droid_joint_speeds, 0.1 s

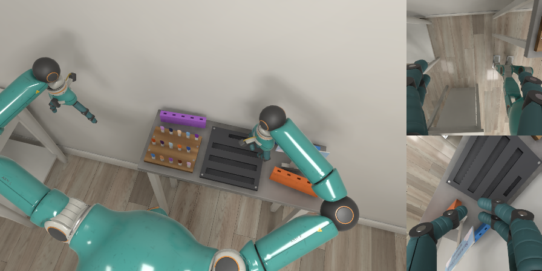R joints 116 74 -67 105 108 -99 17, 474 -208 210, 6 2 -100, 73 68 6, 14, tips 0 -19 145, 12 13 146, -12 13 146. L joints -1 110 45 103 -66 106 -62, 373 430 230, 0 0 -100, 0 -100 0, 126, tips 0 75 145, 12 -74 147, -12 -74 147. Torso joints 425. Base. Camera -31 -174 1198, 44 14 -89, 34 -94 2

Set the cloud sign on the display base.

[-0.03, 0.19, -0.01, -0.04, -0.10, 0.04, 0.03, 1.00, 0.000, 0.069, -0.035, 0.000, -0.058, -0.025, 0.000, -0.058, -0.025, 0.02, 0.00, 0.02, 0.00, 0.00, 0.02, 0.01, 0.00, 0.000, 0.000, 0.000, 0.000, 0.000, 0.000, 0.000, 0.000, 0.000, -0.005, 0.000, 0.000, 0.00]
